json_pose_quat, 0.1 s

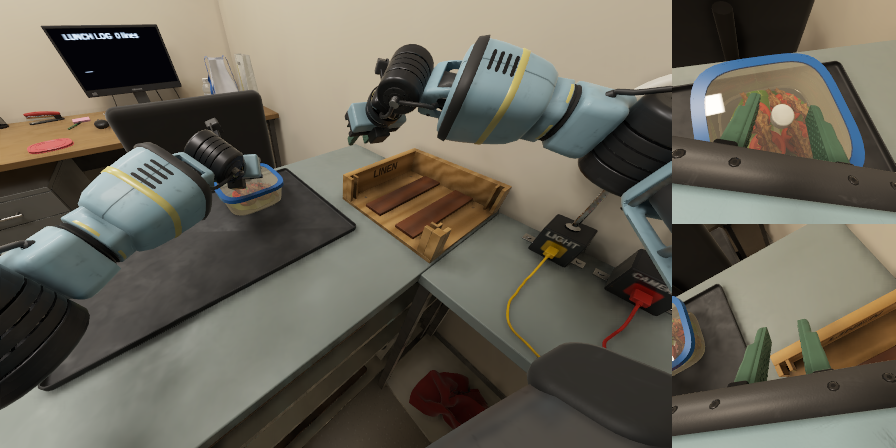R 735 -288 171, 73 -3 -68, -4 -100 0, 30. L 831 -4 80, 79 -16 -59, -20 -98 0, 50. Base. Head -22 41. Camera 240 -31 375, 70 -28 -66, -37 -93 0
{"right": {"position": [0.735, -0.288, 0.171], "rotation": [0.006, 0.917, -0.019, 0.398], "gripper": 0.030}, "left": {"position": [0.831, -0.004, 0.080], "rotation": [0.046, 0.888, -0.089, 0.449], "gripper": 0.050}, "base": [0.000, 0.000, 0.000], "head": [-0.376, 0.717]}

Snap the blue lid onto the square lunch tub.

{"left": {"position": [0.831, -0.004, 0.081], "gripper": 0.060}}
